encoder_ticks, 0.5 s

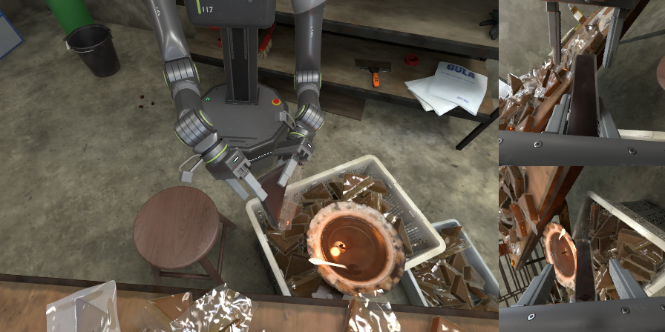R joints 55 -12 59 26 -70 53, 712 110 733, 41 63 -66, -34 -56 -75, 71. L joints 15 8 99 39 -38 -78, 659 174 711, 90 -40 -17, -37 -53 -76, 28. Torso joints 476. Camera 996 133 1324, -52 -5 -85, -7 100 -1
2675,1908,2714,2345,1248,2651,71,2222,2137,3180,2494,1616,1158,28,476

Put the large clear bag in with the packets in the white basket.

2614,1993,2896,2412,1109,2663,71,2206,2418,3222,2791,1339,1063,0,477
